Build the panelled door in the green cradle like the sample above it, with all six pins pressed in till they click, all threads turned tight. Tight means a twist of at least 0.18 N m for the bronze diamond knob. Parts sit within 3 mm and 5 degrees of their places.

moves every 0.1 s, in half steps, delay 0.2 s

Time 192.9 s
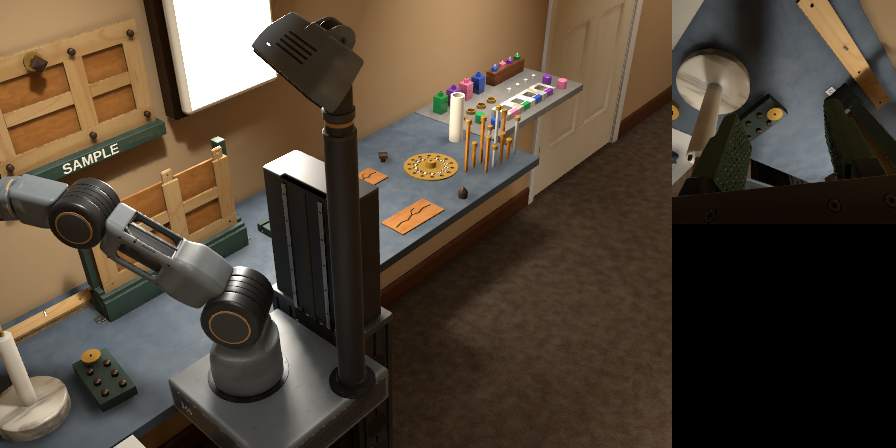C534 R303722533506598518476484596060e383670513

R512600546499474484500
R519592561499472484500
R526580574499470484500
R530568583499470484500
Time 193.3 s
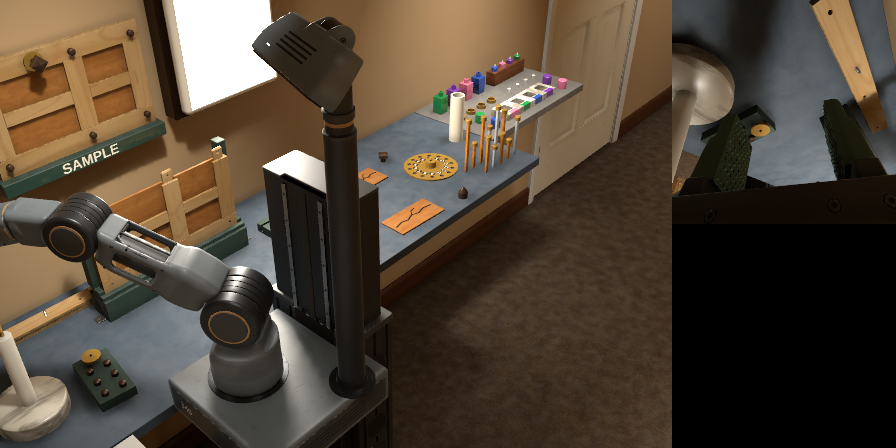C534 R305745541515597518458490590060e379679518

R533560593500468484500
R534550599500470484500
R534540601499472486500
R533532597500482492500
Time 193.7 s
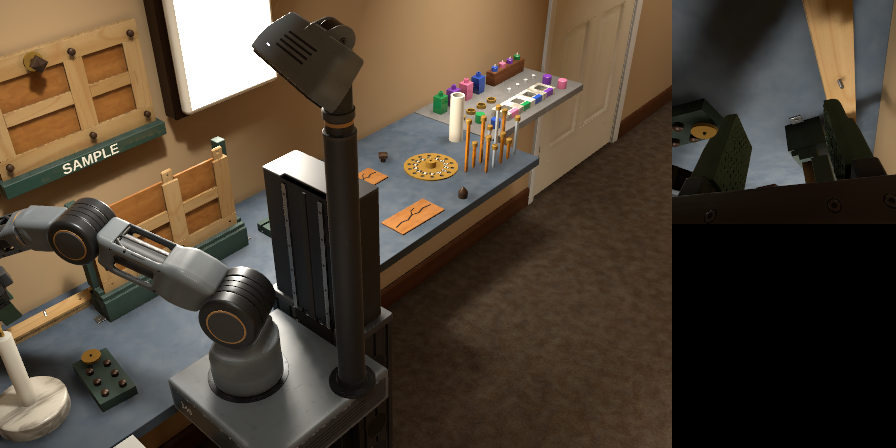C534 R311759559522595521438497578060e378686526

R532526591
R527520578
R525516566
R517518551
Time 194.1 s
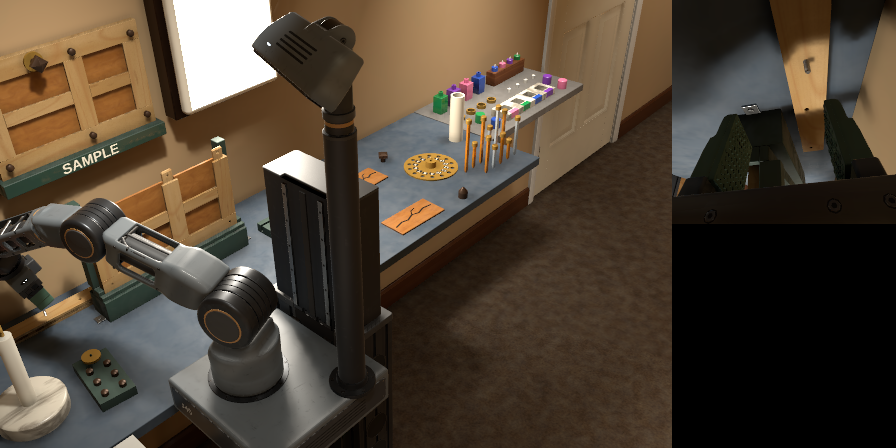C534 R319766580525594523430501571060e379691536

R514520536
R507512521
hold
hold
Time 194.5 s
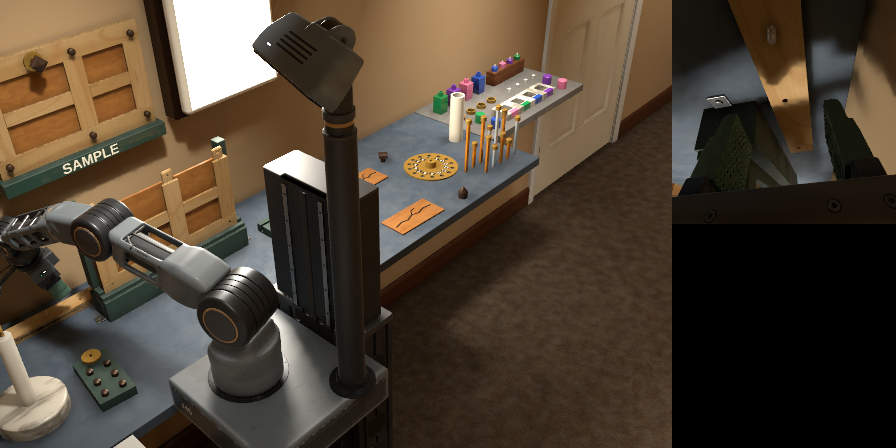C534 R322769589525594523430501571060e380694540

R500500498
R499504496
R489524486
R480544476
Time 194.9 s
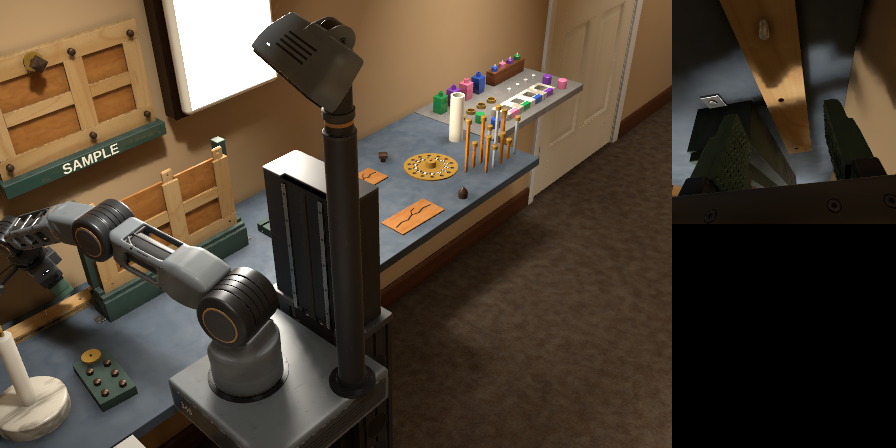C534 R322770590524594524430500571060e380695540

R486548485
R500536500
R508530508
R508530507
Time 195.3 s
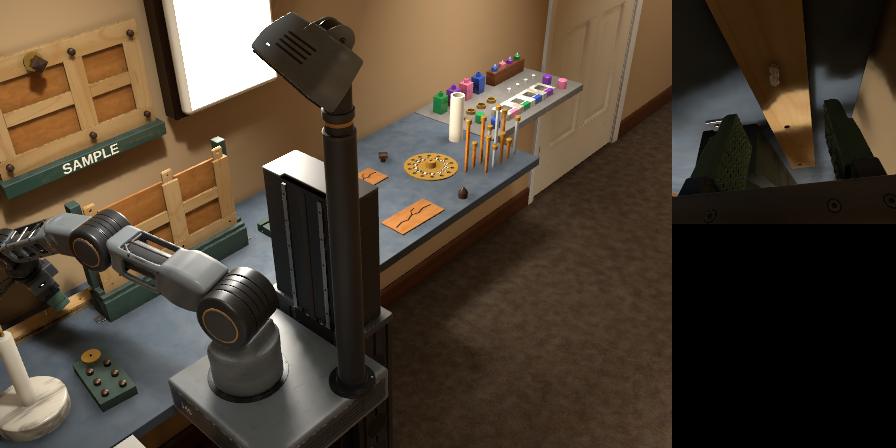C534 R320778587525594524430501571060e378702539

R505518505
hold
hold
R500500500500500498460
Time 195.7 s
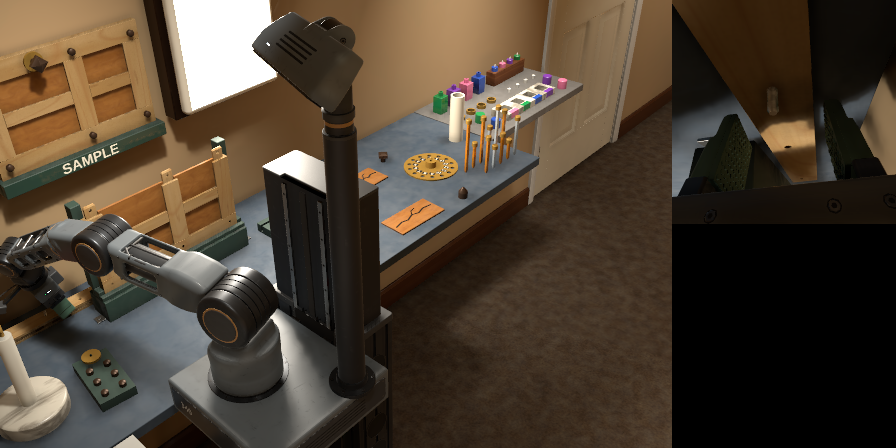C534 R321783588525594524430501571060e378703540

R500500500500500498460
R500500498500500500460
hold
R500500500500500500460
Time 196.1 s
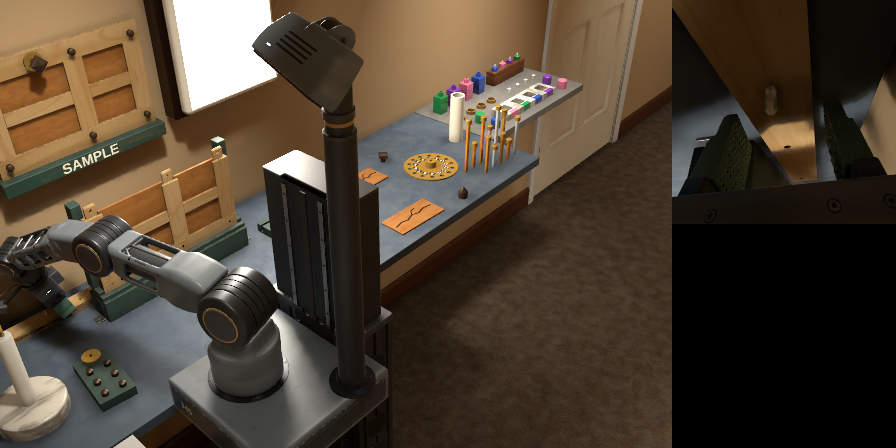C534 R321783588525594523430501571058e378704540

R500500500500500500460
R500500500500500500490
R500500500500500500490
R500500500500500500490
hold
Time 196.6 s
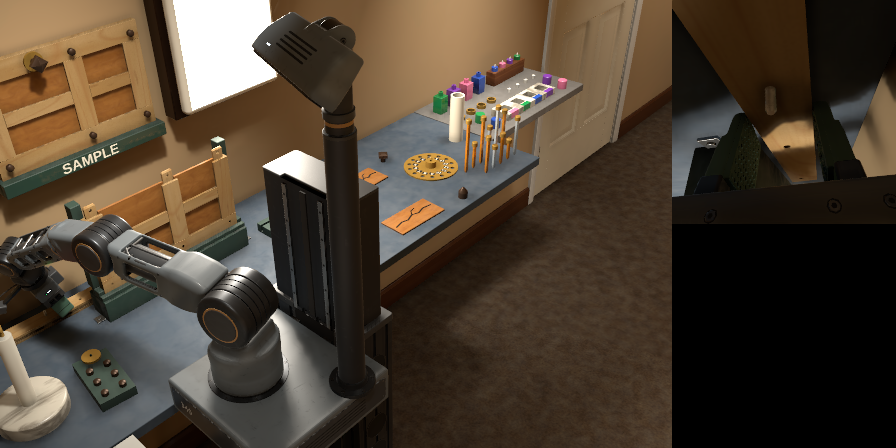C534 R321783588525594524430501571044e378704540

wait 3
R500486500
R500468500
R494448499502500502500
R485436497507500505500
R474424491516500509500
R468416486523498513500
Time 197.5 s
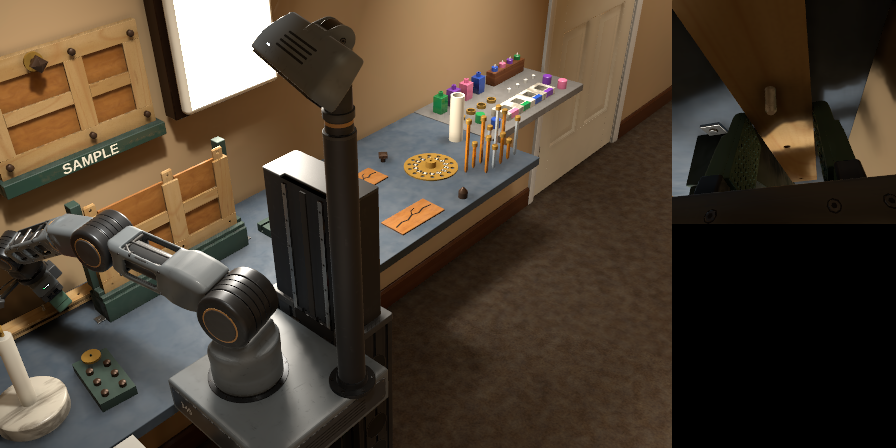C534 R320775588524594524430499571044e379698539

R471414482528498516500
R482412483529498520500
R492412483529498522500
R499414484529498522500
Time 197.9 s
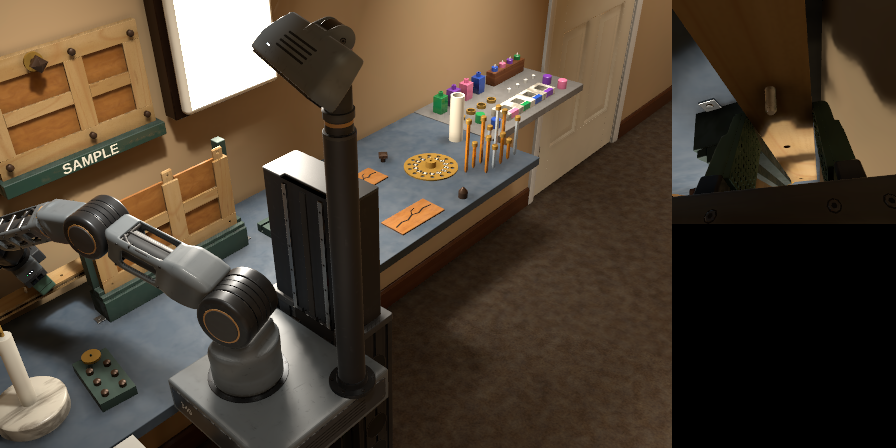C534 R315760586516591538430483569044e380687534

R500418484529498522500
R500416484529498522500
R503414485529500522500
R503416485529500522500
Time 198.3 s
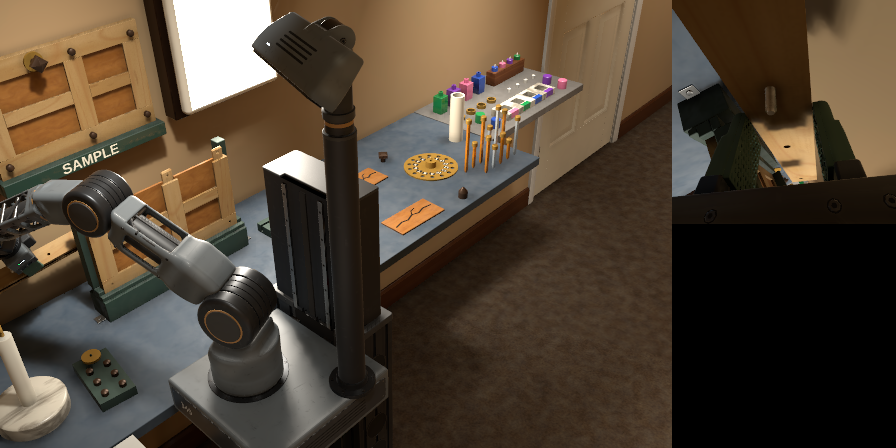C534 R314740582498580560435454560044e389666524

R505416485529498522500
R506414482529498522500
R508412482529498522500
R510416479529498522500
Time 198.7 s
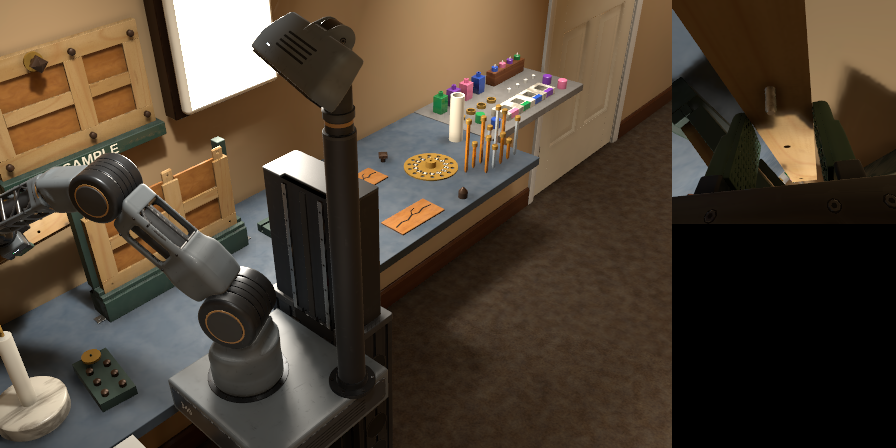C534 R314724579487566574443434549044e395658519

R517420474527500523500
R528426467527502523500
R539432461528504525500
R546440455528506527500
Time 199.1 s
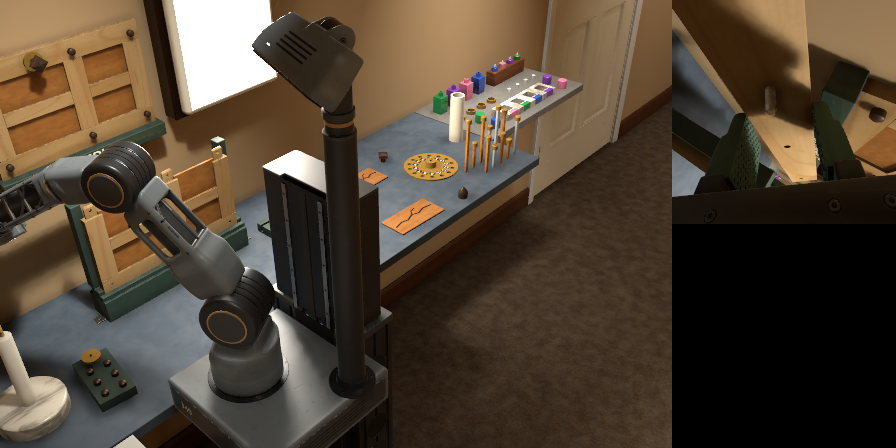C534 R317704574476543587457415530044e407648512

R547446453526506525500
R547452453524506524500
R539462463518506519500
R525476476513504512500
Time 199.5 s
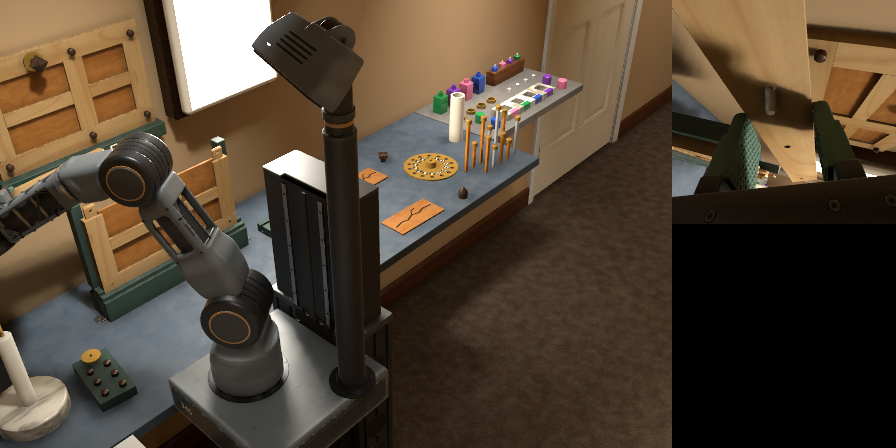C534 R325693565473523594472405515044e414644508

R510490490507502505500
hold
hold
hold
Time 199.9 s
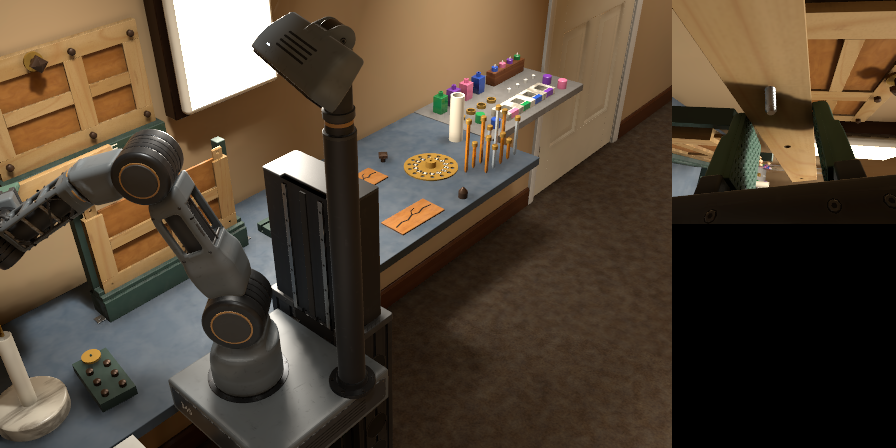C534 R331687559474511596482402506044e419642506

hold
B495500500
R500498500500500502500 B485500500
B474500500
R505498505 B463500499
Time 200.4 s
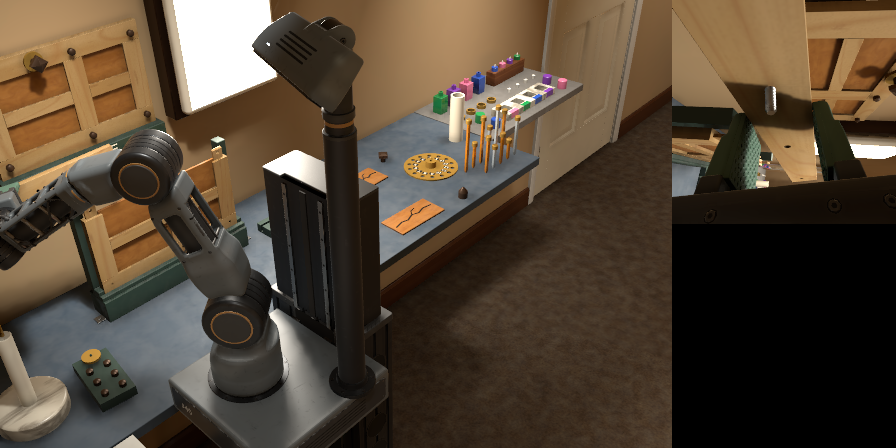C534 R332688560474511596482402506044e421642508

B454500499
B446500499
B440500499
B435500499
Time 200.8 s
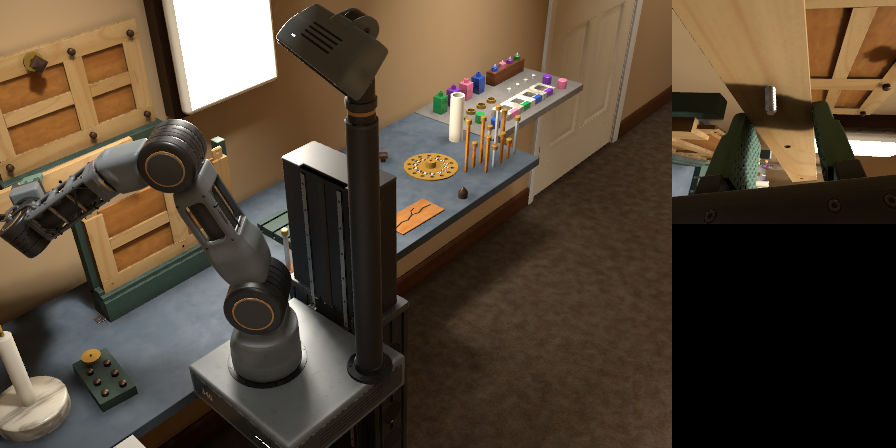C534 R344687572474511596483402506044e434642521

B433500498
B432500498
B433500498
B436500499
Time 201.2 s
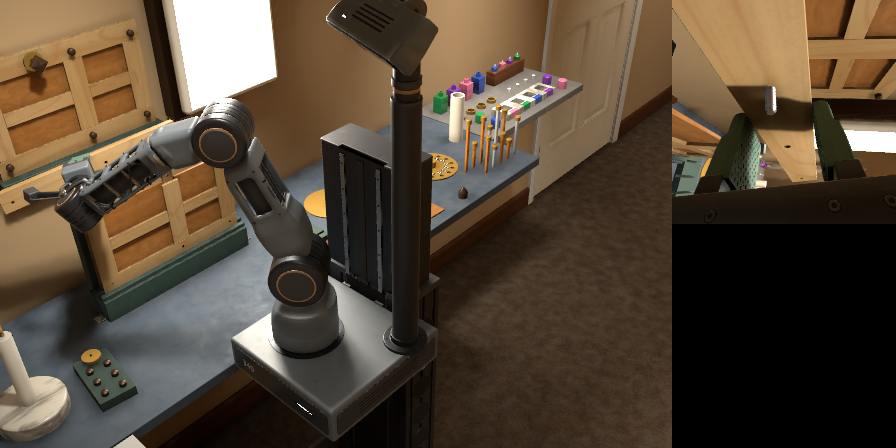C534 R364687593474511596483402506044e454642541

B440500499
B447500499
B456500499
B465500499
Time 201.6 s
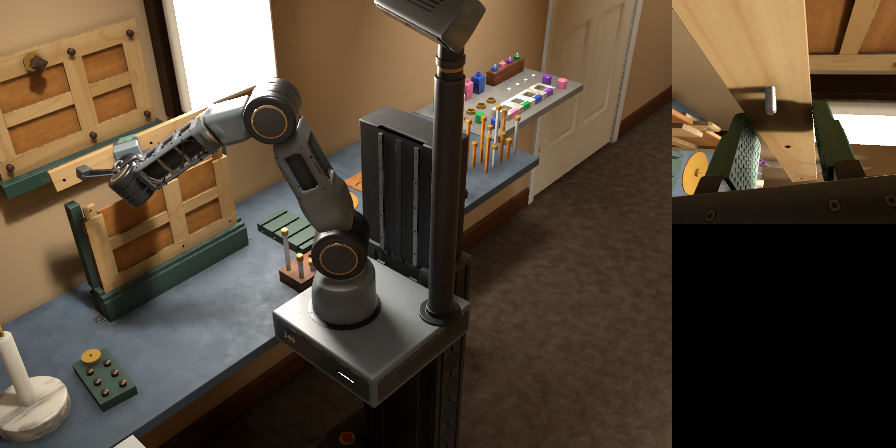C534 R383687612475511596483402506044e472642559

B475500500
B486500500
hold
hold
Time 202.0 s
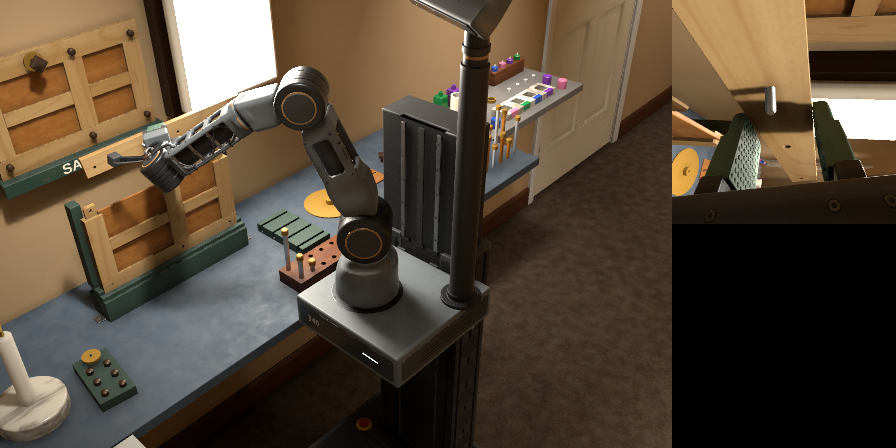C534 R393687622475511596483402506044e480642567

hold
hold
hold
hold
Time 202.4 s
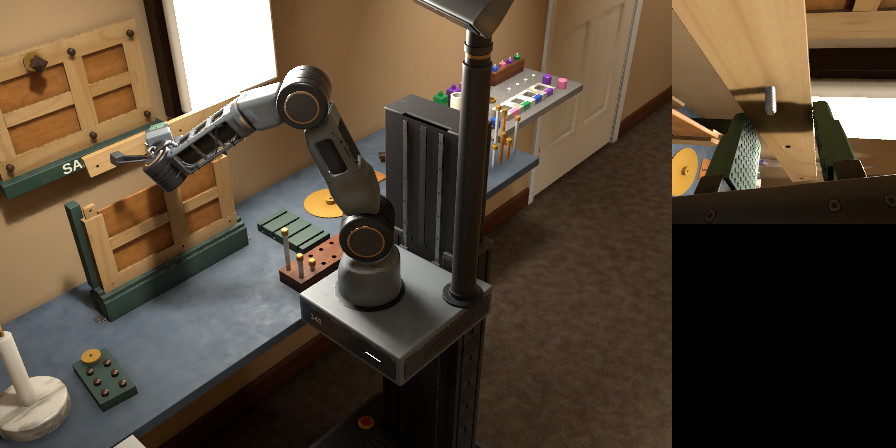C534 R393687622475511596483402506044e480642567

R499514488501496504500
R497530476504490509500
R488552462506482517500
R480562455507478521500
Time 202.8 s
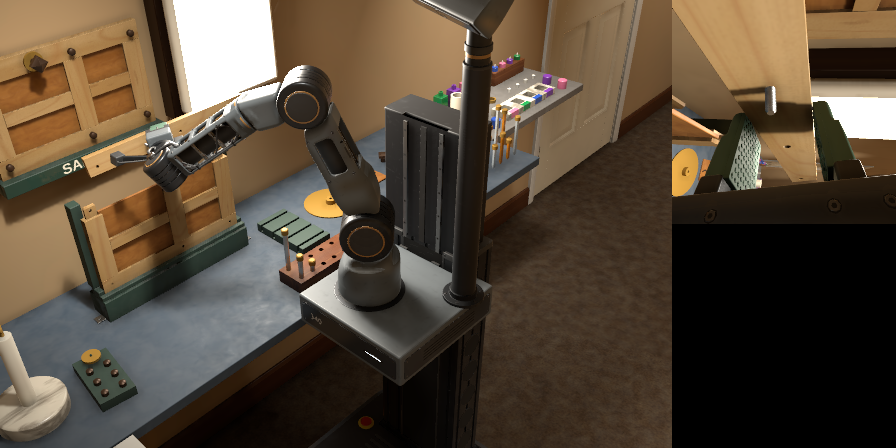C534 R393688621474510596484401506044e480642567

R483556461506482517500
R489540468505486513500
R494520483
hold
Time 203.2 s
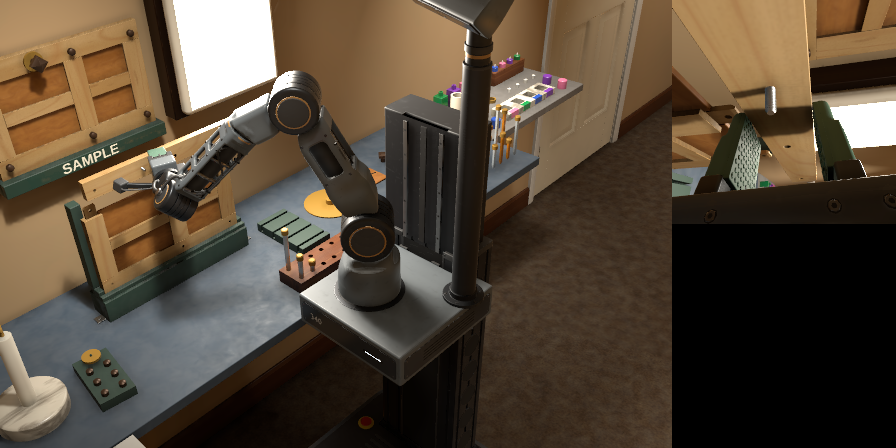C534 R390700613460502592497400501044e475644566

R500498500
hold
hold
hold
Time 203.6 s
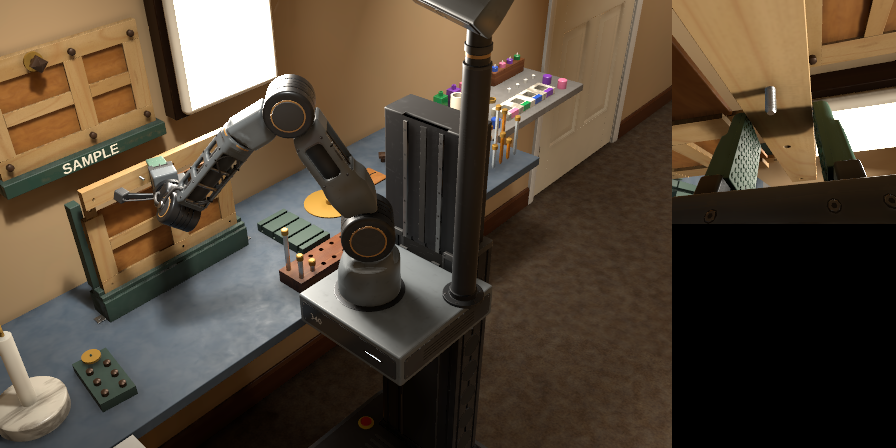C534 R389703611457500590500400500044e473645565

hold
R502498502
hold
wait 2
R485510514
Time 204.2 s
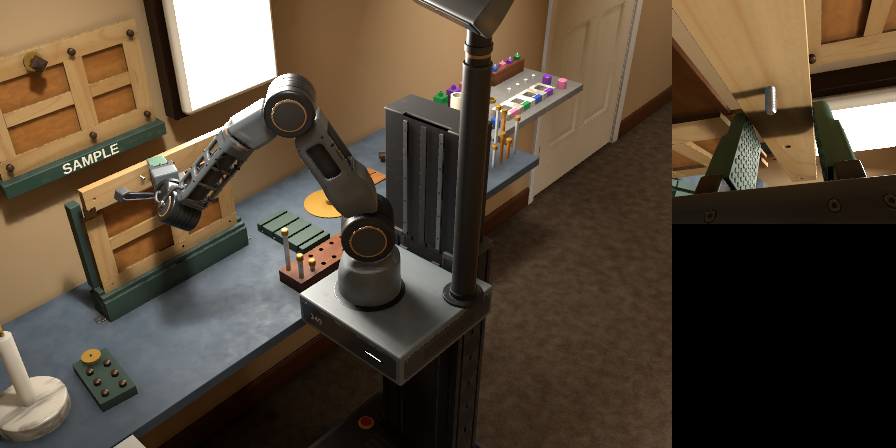C534 R389702611457500590499400500044e473645565

R471520527
R471516527
R481506516
R493506508
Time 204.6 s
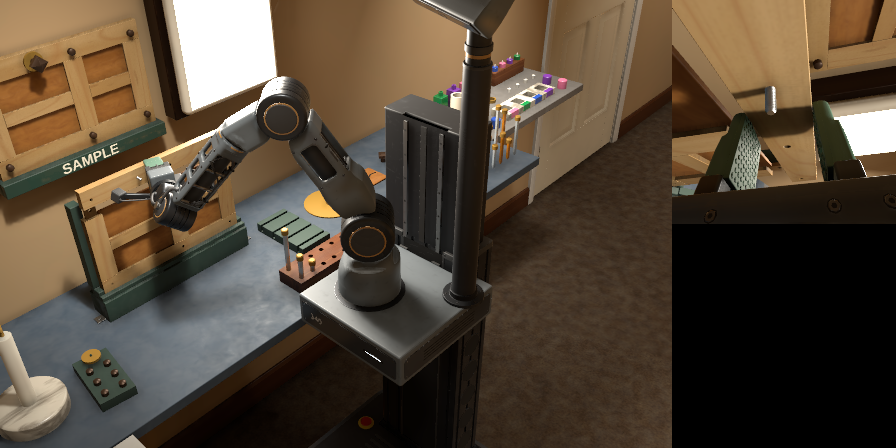C534 R385705615457500590499400500044e469648567

R498512502
R500510500
hold
hold
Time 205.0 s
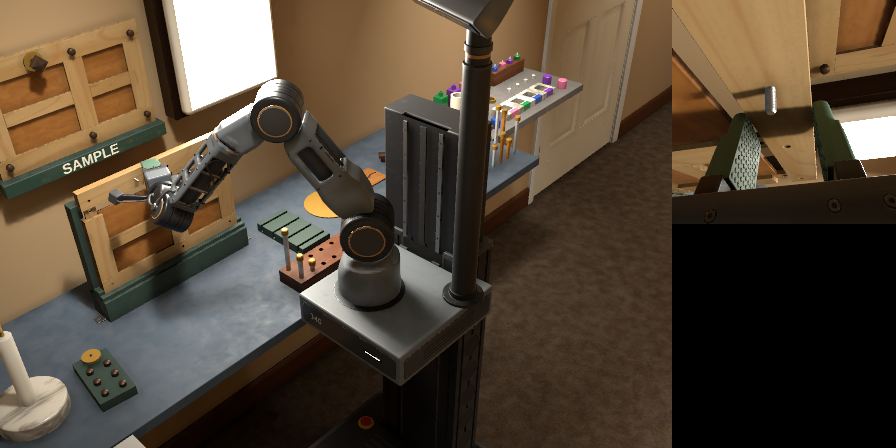C534 R384707616457500590499400500044e467649567

hold
R500508500
R500514500
R500512500
hold
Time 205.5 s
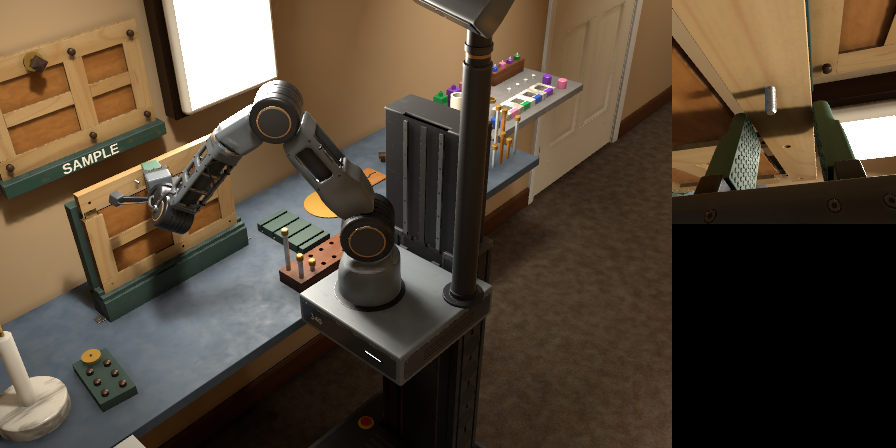C534 R384709616457500590500400500044e466649567

hold
hold
hold
R500506500
R500516500
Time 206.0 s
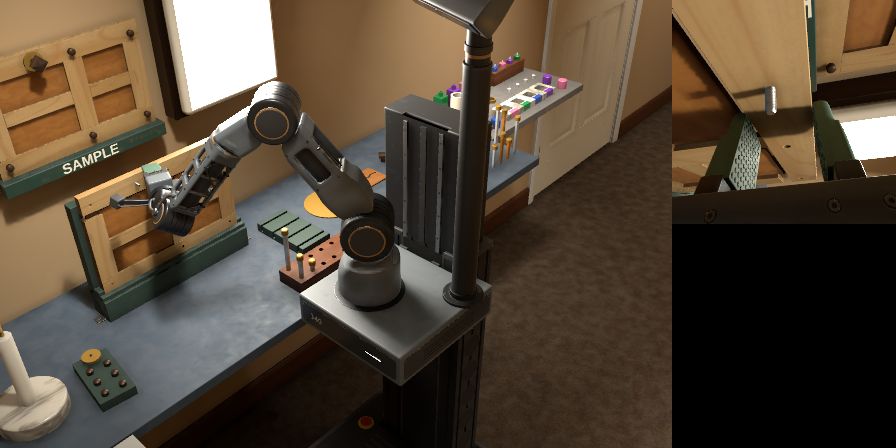C534 R384710616457500590499400500044e465650568

R500520500
R500518500
R500512500
R500504500
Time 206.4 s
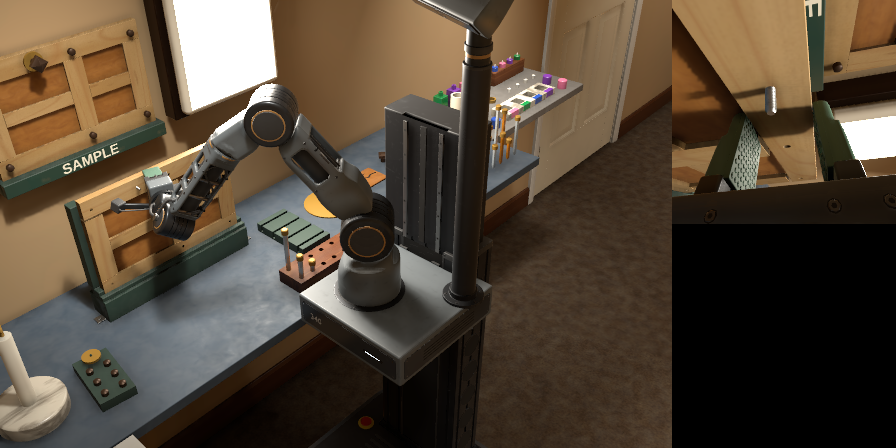C534 R384713616457500590500400500044e463651568

hold
hold
R500502500500500500511
hold
hold
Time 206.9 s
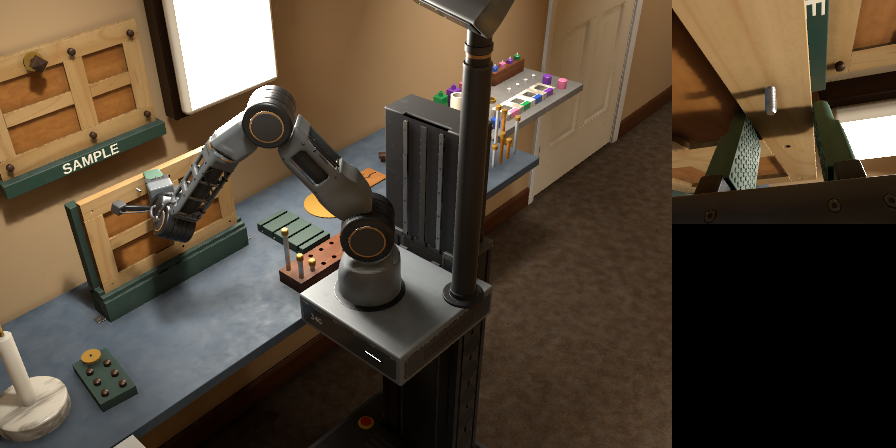C534 R384714616457499590500400499044e463651568

hold
hold
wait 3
R514500489
R523502473498500498500
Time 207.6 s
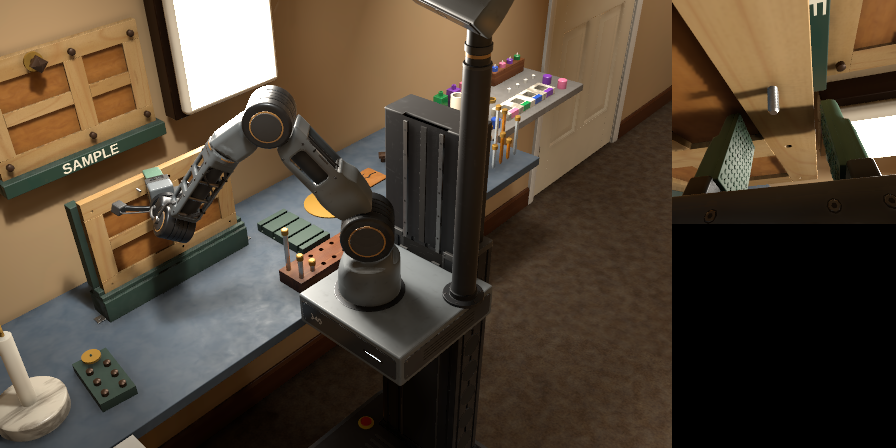C534 R384714616457499590500400499055e463651568

R521516444490498494500
R505534421481496488500
R491546410474494483500
R482550408469492482472
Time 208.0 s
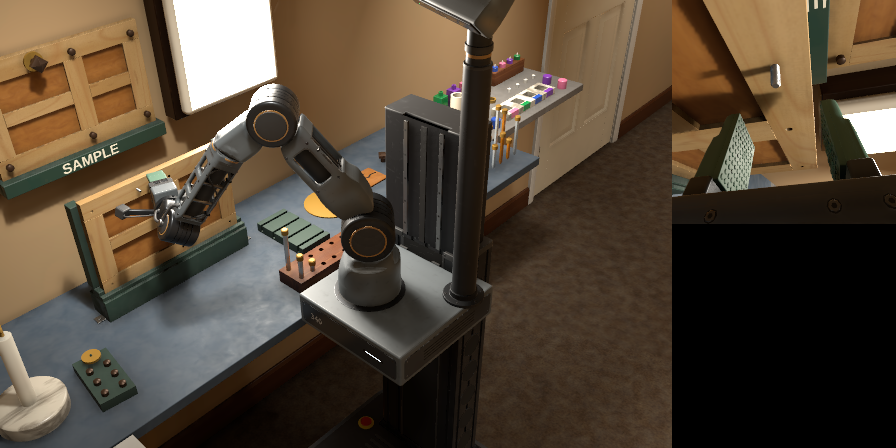C534 R387715610457503590498400502055e465650565

R479552412469492480500
R477552415467492479500
R477548423467492479500
R480546427467492479500
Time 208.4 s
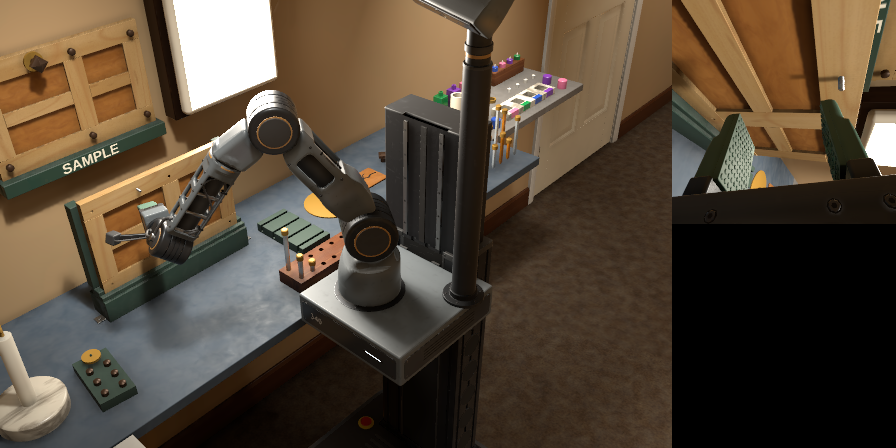C534 R384725591454527585485404522055e465650558

R480544427469494478500
R482542428469494478500
R482540428467494479500
R483538432467494479500
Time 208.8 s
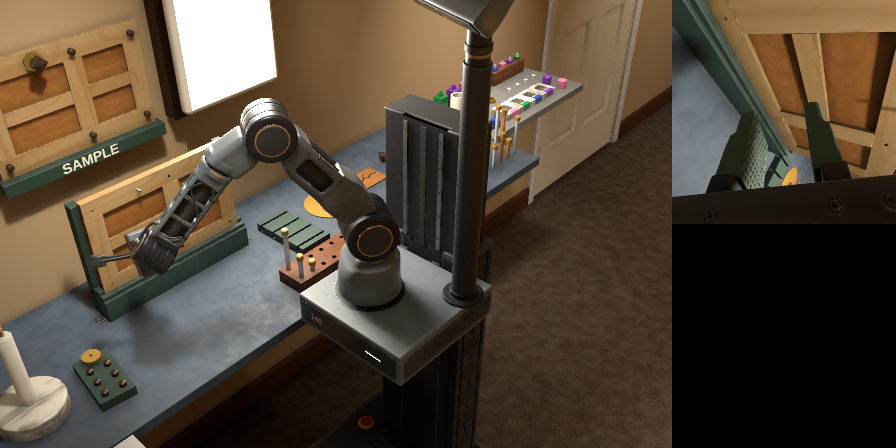C534 R380735575457553573469415543029e463652554

R485538430469494478500
R484538428469494478500
R486538427466496477500
R486536427466496477500
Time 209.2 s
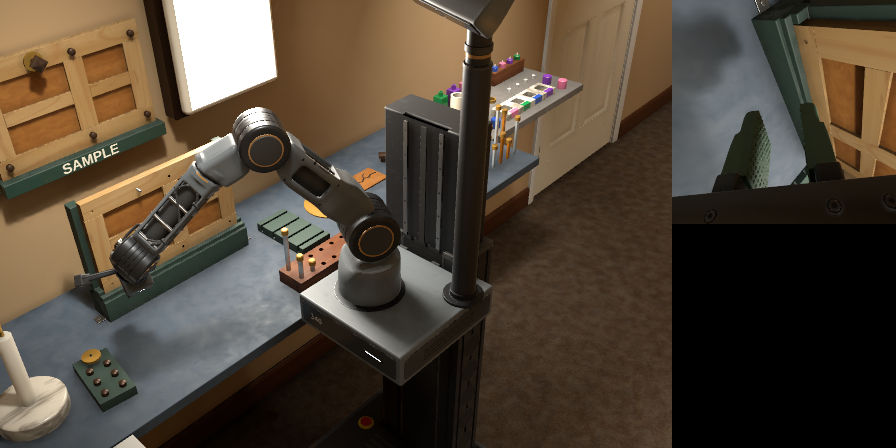C534 R376745557466577554453436561027e458657550

R486536425469496478500
R487536423469496478500
R488536419467498479500
R488538417467498479500
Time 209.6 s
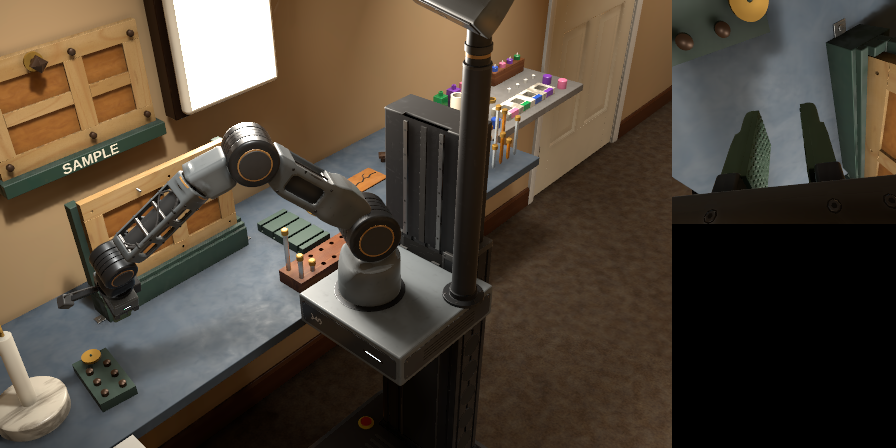C534 R373753541479592533442461572027e452664547

R489544410467498479500
R491548412469498480500
R494544436476498485500
R499538466485500489500
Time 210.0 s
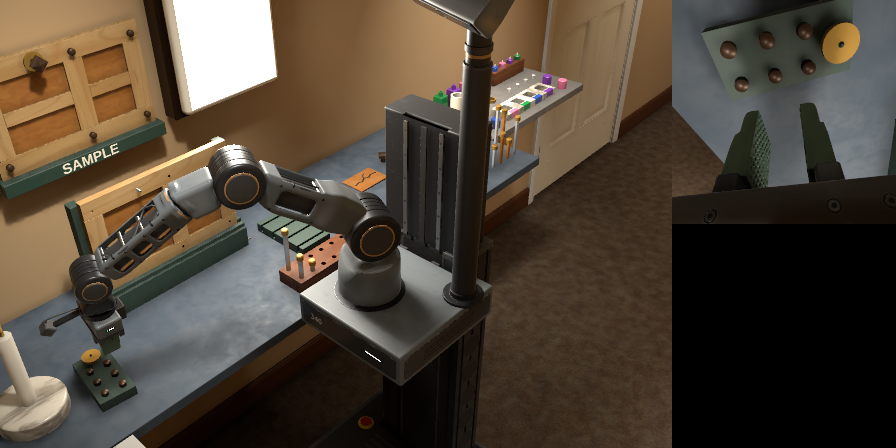C534 R371760525492599513438485577027e446672544

R501524487
R499508496498500498500
hold
hold
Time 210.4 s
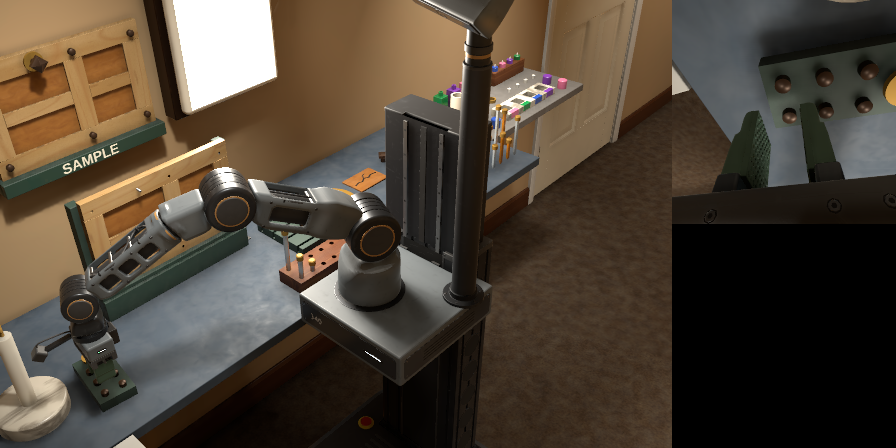C534 R370768516501600501437500577027e441681541

R498526502
R498550500500502500500
R498554500
R500540500
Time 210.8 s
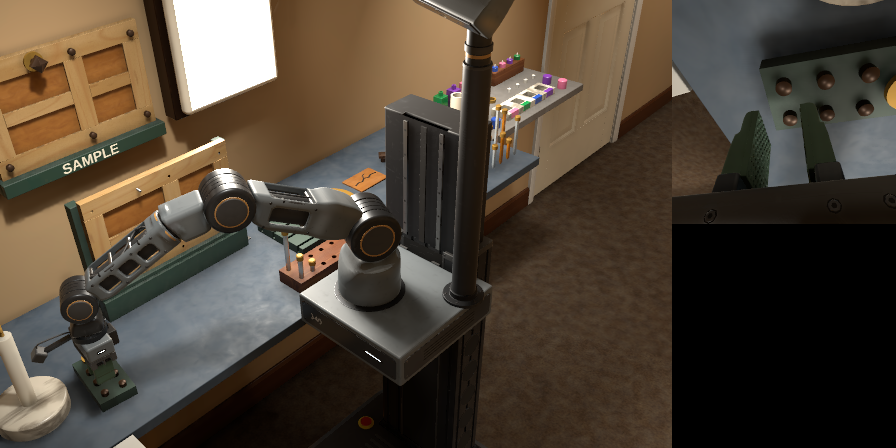C534 R370770516500600500437500577027e441682541

R500532500
R500530500
R500520500
R500506500
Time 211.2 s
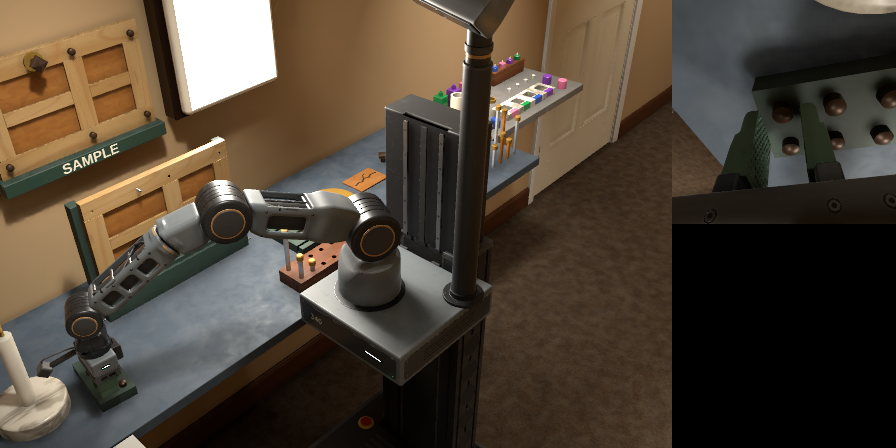C534 R369779516501600500437500578027e439688541

hold
R500500500500500500472
hold
hold
hold
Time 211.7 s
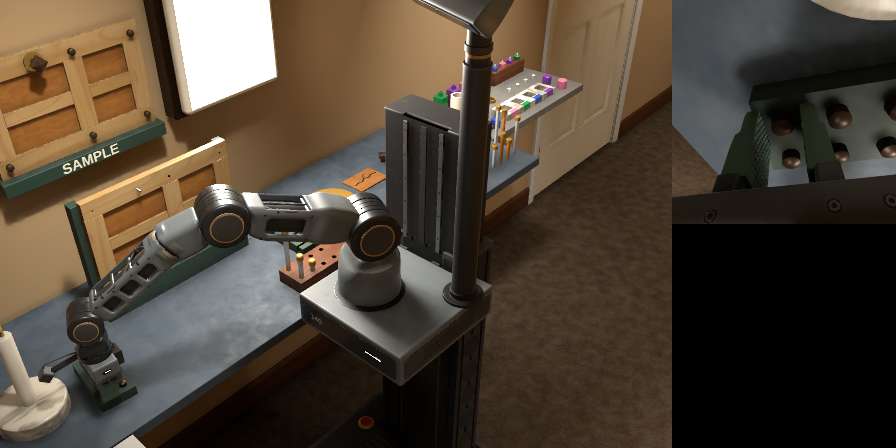C534 R369782516501600500437500578027e438689540

hold
hold
hold
hold
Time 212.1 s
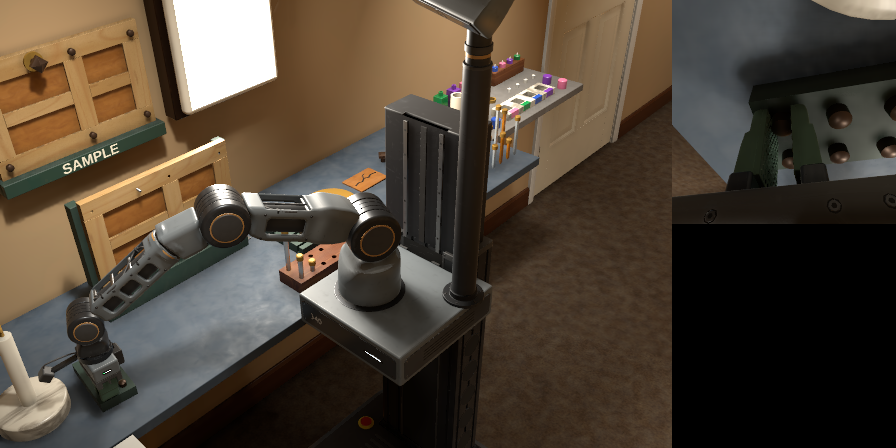C534 R369782516501600500437500578014e438689540

R500482500
R500466500
R499454506506494501500
R500454516516488499500
R501460531524482499500
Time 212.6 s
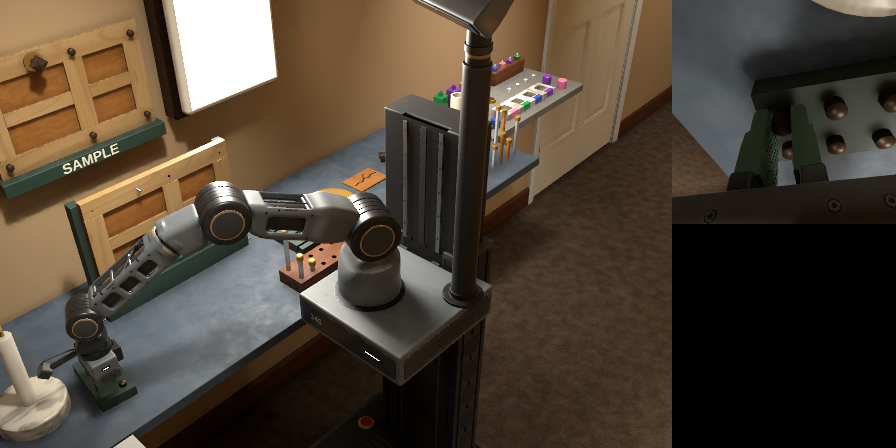C534 R369777516500600501437500578014e439686541

R499470543528480498500
R499480549530478498500
R499486549533476499500
R500490545533476499500
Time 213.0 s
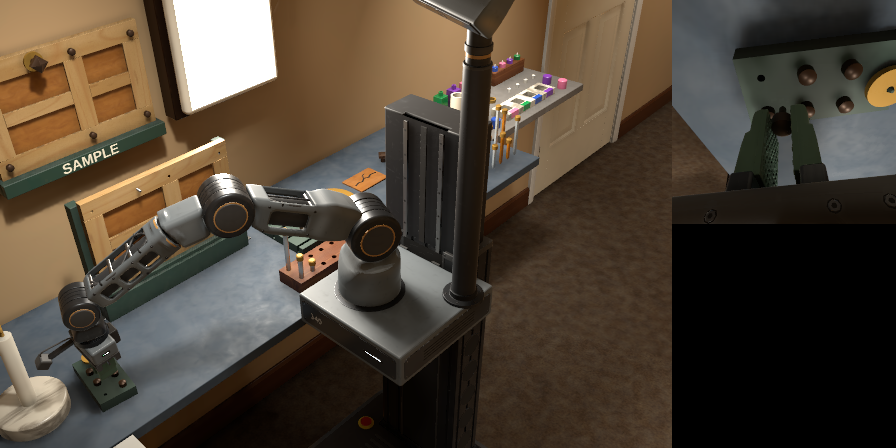C534 R369770523501598518427488567014e441683540

R499492543533476499500
R498494546533478499500
R497494544531478499500
R499494541531476499500
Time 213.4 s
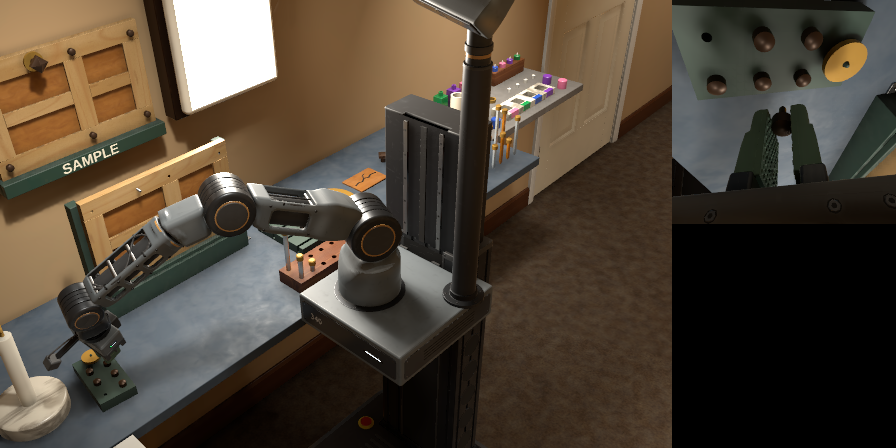C534 R369768533496591540416475549014e441683540

R498496539533476499500
R498496537533476499500
R496496538530478498500
R496496540531478499500
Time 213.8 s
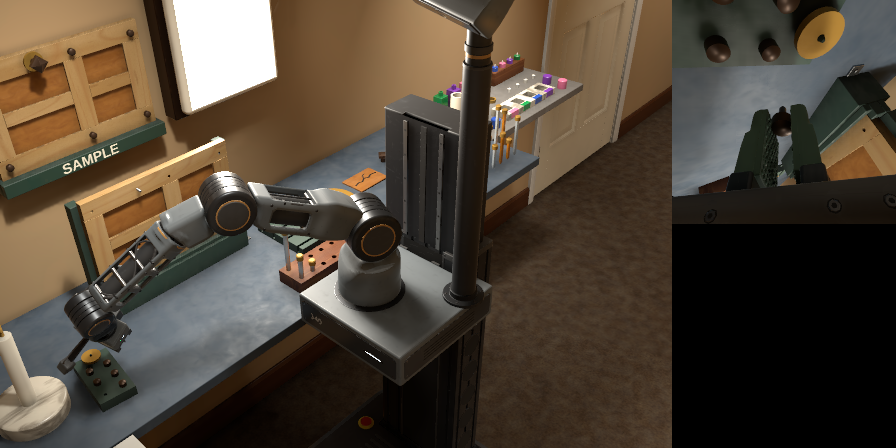C534 R369766541489582557410468529014e442682539

R498496539531478499500
R497496535533476499500
R496496536533476499500
R496496536531478499500
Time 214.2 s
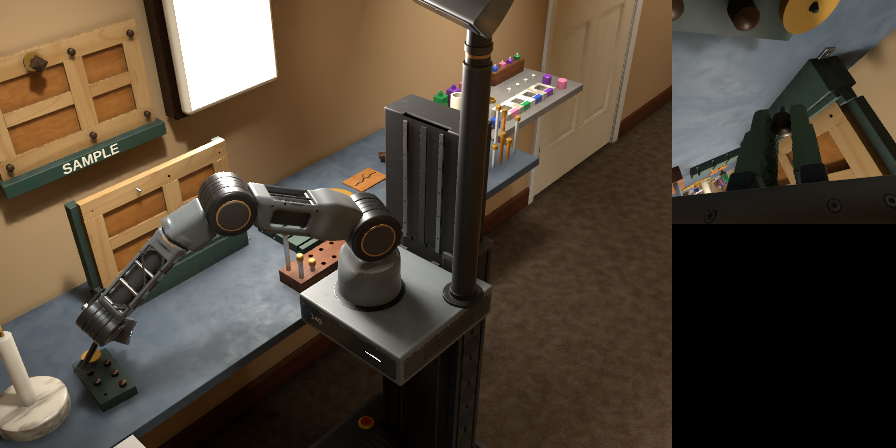C534 R368766549479567571407465506014e442682539

R496496538531478499500
R496496536531476499500
R496496536532476497500
R496496538533478499500
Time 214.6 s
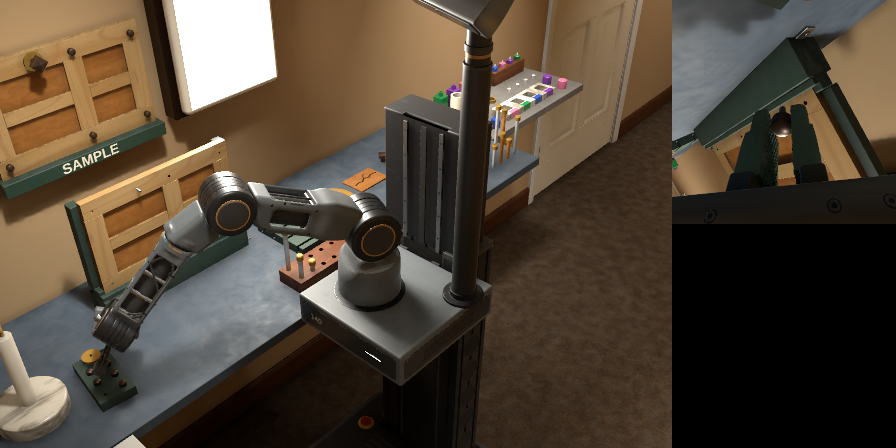C534 R367765558465548580408468479014e441682540

R496498538531478499500
R494498538531476499500
R494498538531476499500
R494498540531478499500
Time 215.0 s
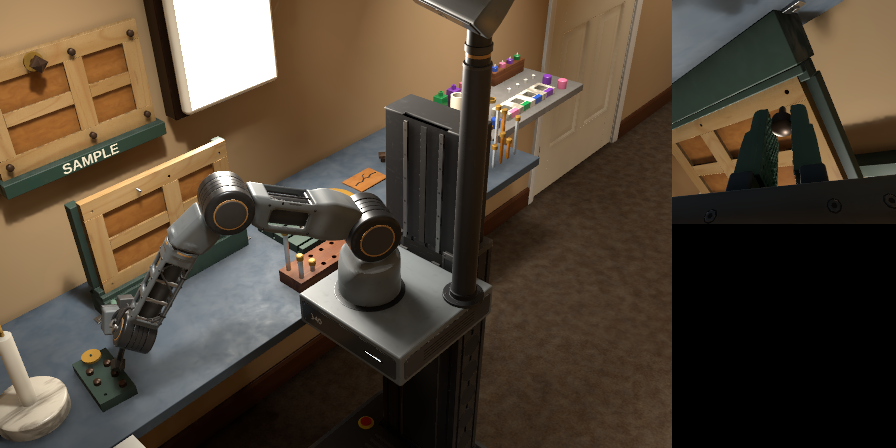C534 R366764566451529582413476456014e440683543

R493498542533478499500
R491500545533478499500
R489502545528478498500
R490504537522482499500
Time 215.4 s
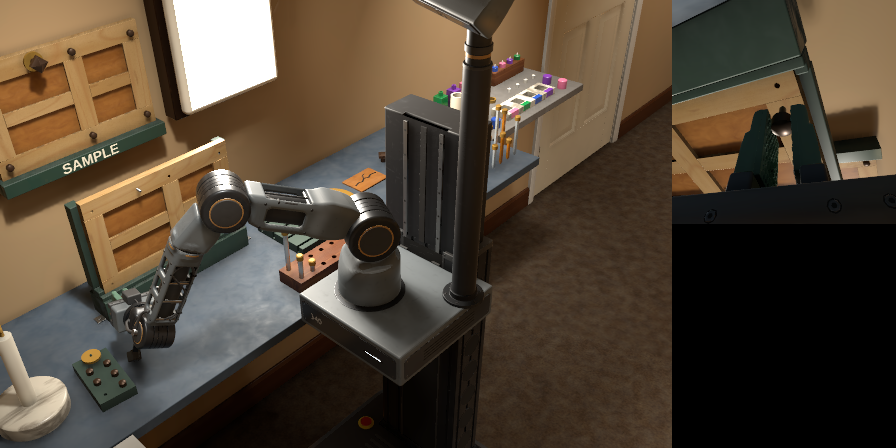C534 R364764575437511577422489438014e437686548

R491504524516488500500
R494504511
hold
hold
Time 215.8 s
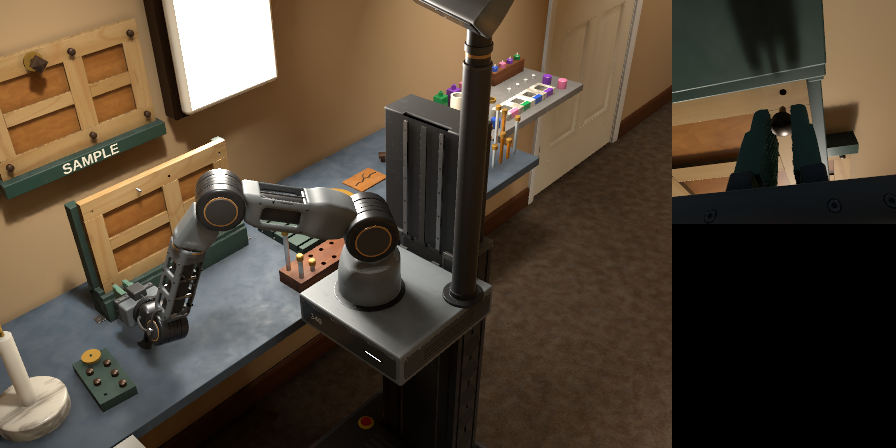C534 R362764581429501571429500429014e435688553

hold
R490500510
R480500521500500498500
R478500523
